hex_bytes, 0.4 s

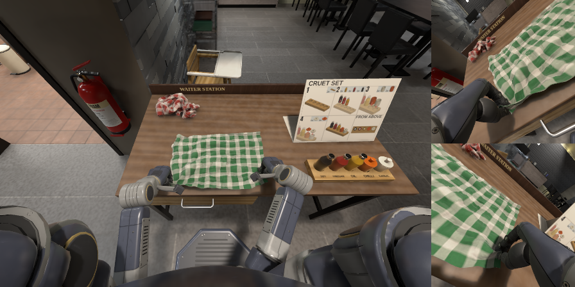R 209 626 285, -1 100 0, 0 0 100, 0, tips 14 38 124, 24 47 125, 6 50 125, -10 43 56, -22 42 51. L -196 627 245, 0 100 0, 0 0 -100, 0, tips 13 -39 125, 24 -47 125, 6 -51 126, -10 -43 56, -22 -42 51. Base. Head 0 54. Camera 1451, 0 81 58, 100 0 0

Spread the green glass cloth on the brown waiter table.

8008008008008008009707B74F892D86CA5789D819A368A48017EB84C7FD7F083D8008008008008008009A37C6AF28F084A5DF8648105F887980282185A7FB80A83E800800800800800
